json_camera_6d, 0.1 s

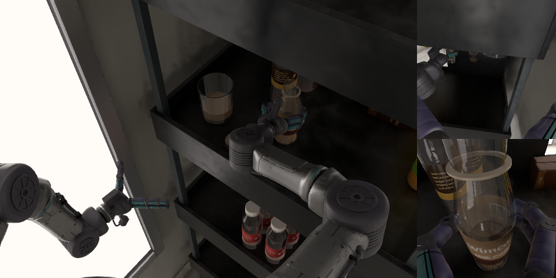R 163 -63 854, 57 -48 67, 82 41 -40, 43, tips 0 -28 96, 8 26 97, -8 27 97. L -125 82 860, 70 -58 40, -71 -52 48, 83, tips 0 73 78, 8 -73 80, -8 -72 80. Camera 1771, -7 -62 -78
{"right": {"position": [0.163, -0.063, 0.854], "rotation": [0.089, -0.777, -0.623, 0.820, 0.413, -0.397], "gripper": 0.043, "thumb": [0.000, -0.028, 0.096], "index": [0.008, 0.026, 0.097], "middle": [-0.008, 0.027, 0.097]}, "left": {"position": [-0.125, 0.082, 0.860], "rotation": [0.069, 0.621, 0.781, -0.706, -0.522, 0.478], "gripper": 0.083, "thumb": [0.000, 0.073, 0.078], "index": [0.008, -0.073, 0.080], "middle": [-0.008, -0.072, 0.080]}}

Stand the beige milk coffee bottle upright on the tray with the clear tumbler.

{"right": {"position": [0.164, -0.059, 0.856], "rotation": [0.089, -0.778, -0.622, 0.820, 0.412, -0.398], "gripper": 0.028, "thumb": [0.000, 0.011, 0.075], "index": [0.008, -0.009, 0.082], "middle": [-0.008, -0.008, 0.082]}, "left": {"position": [-0.125, 0.082, 0.860], "rotation": [0.069, 0.621, 0.781, -0.706, -0.522, 0.478], "gripper": 0.083, "thumb": [0.000, 0.073, 0.079], "index": [0.008, -0.073, 0.080], "middle": [-0.008, -0.073, 0.080]}}
